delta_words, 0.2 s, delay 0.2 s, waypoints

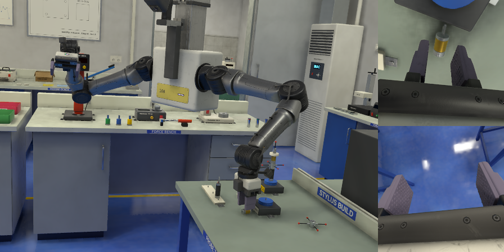R -527 181 1771, 13 57 -81, -98 -4 -18, 94. L 244 548 1333, 7 100 3, 41 0 -91, 34. Base. Camera 1384, 2 21 98, 100 -8 0

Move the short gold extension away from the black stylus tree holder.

R right 0 L left 1 down 23 tipaway 0 B500500500
